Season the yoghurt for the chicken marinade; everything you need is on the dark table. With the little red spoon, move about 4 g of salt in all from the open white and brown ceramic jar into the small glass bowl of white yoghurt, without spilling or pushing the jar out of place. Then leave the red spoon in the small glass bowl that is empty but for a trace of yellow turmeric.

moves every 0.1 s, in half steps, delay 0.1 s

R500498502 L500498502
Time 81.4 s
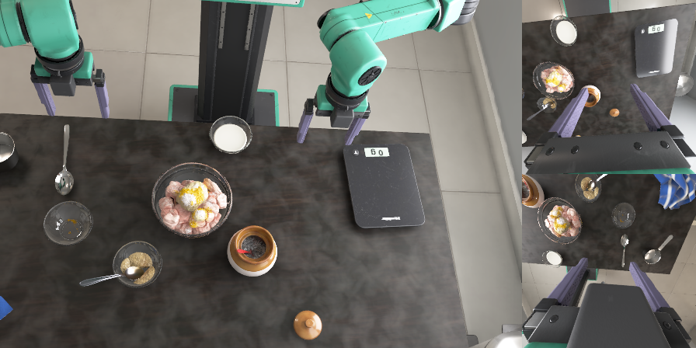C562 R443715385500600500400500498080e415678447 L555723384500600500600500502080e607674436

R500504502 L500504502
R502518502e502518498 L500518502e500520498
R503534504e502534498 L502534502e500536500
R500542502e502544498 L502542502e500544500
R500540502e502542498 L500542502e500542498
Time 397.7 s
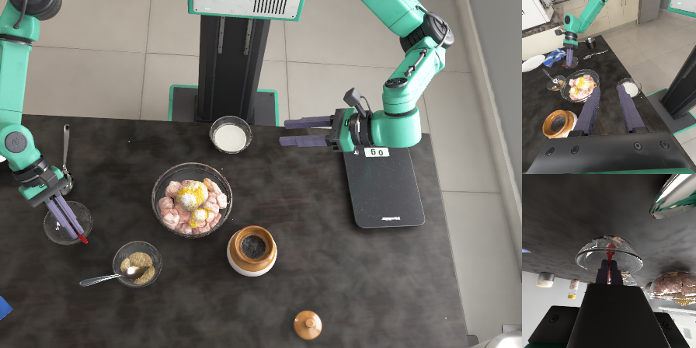C562 R435786354547573450573501569004e413714451 L539742398414549518525509596034e617726456

hold
R500498502500500500518
hold
hold
hold
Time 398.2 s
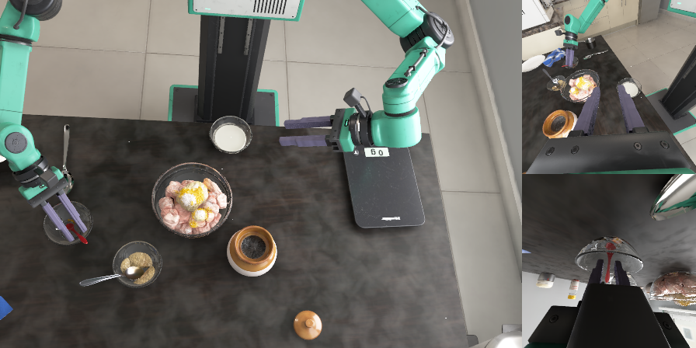C562 R435786354547573450573500569022e413714451 L539742398414549518525509596034e617726456

hold
hold
R499492504
R493484509
R489474516
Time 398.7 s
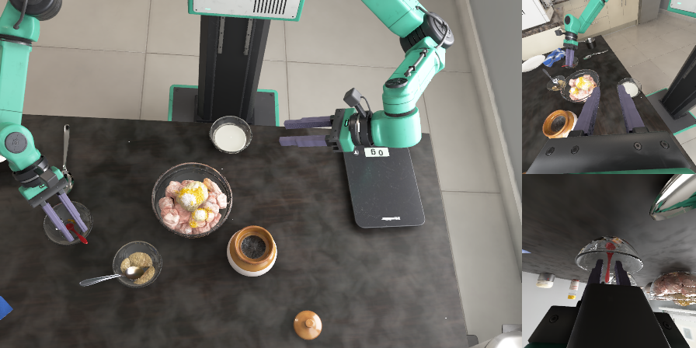C562 R435786354547573450573500569022e413714452 L539742398414549518525509596034e617726456

R483462521
R480448524
R478436526
R480428524
R483422521
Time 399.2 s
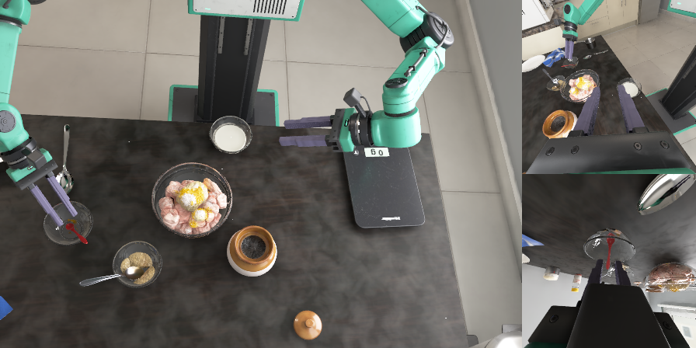C562 R430775360546573450573501568022e409708459 L539742398414549518526509596034e617726456

R487420518
R487420518
R489430516
R492444513
R495464507
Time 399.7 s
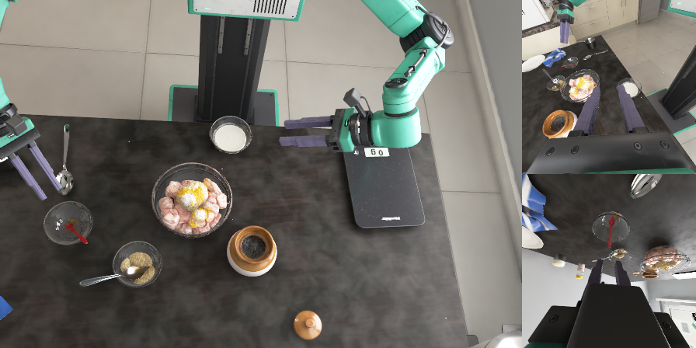C562 R426754364546573450573501568022e406703466 L539742398414549518526509596034e617726455

R497484505
hold
hold
R502498502
hold
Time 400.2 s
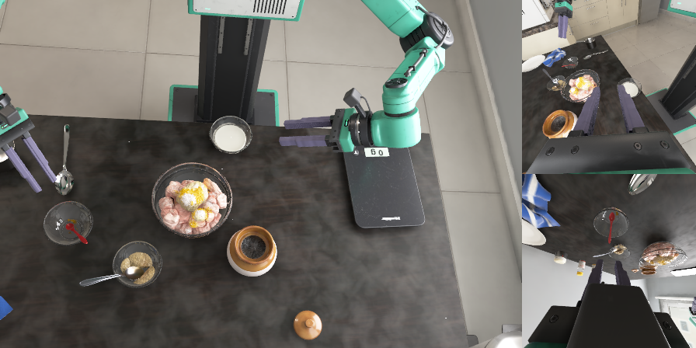C562 R425750365547573450573500569022e406702467 L539742398414549518526509596034e617726455

hold
hold
hold
hold
hold
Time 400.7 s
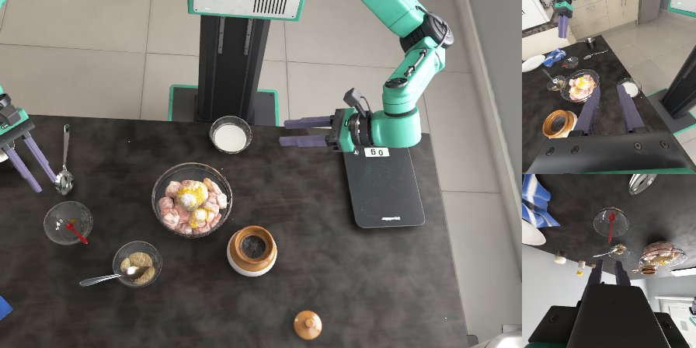C562 R425750365547573450573500569022e406702467 L539742398414549518525509596034e617726455

hold
hold
hold
hold
hold
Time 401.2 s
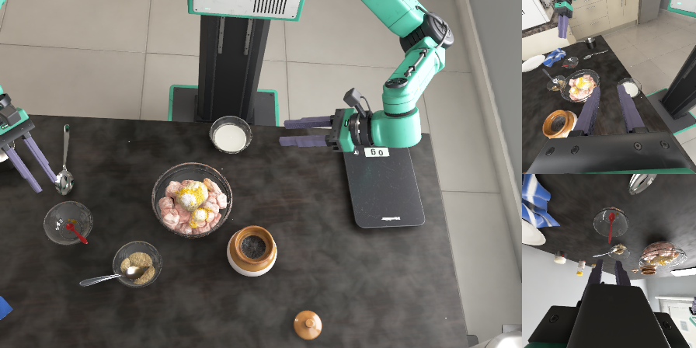C562 R425750365547573450573500569022e406702467 L539742398414549518525509596034e617726455

hold
hold
hold
hold
hold
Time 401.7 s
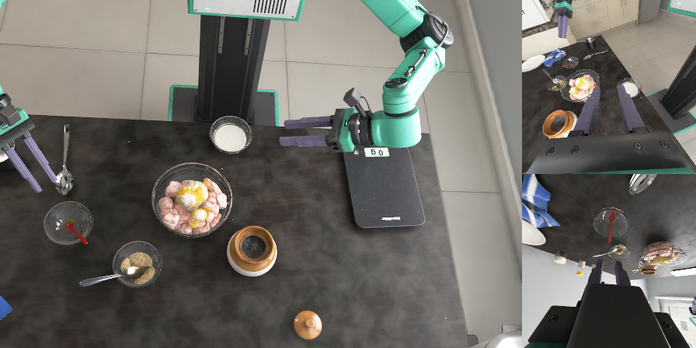C562 R425750365547573450573500569022e406702467 L539742398414549518525509596034e617726455

done
